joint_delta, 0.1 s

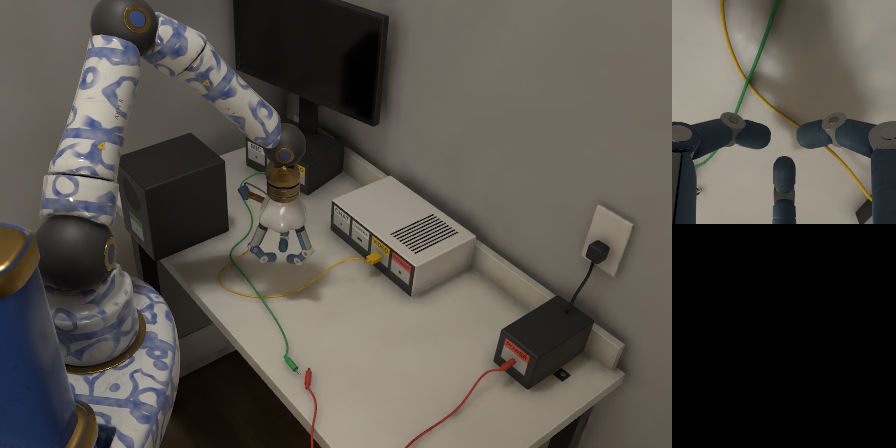R joints -2 43 -49 118 49 43 -22, 372 -245 85, -1 1 -100, 54 -84 -2, 24, tips 0 -20 133, 17 9 133, -17 10 133. Torso joints 527. Base. Camera -695 -415 1000, 79 5 -61, 10 -99 4

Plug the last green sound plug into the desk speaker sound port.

R502504465532513509590499t500500500i500500500m500500500 B500500500
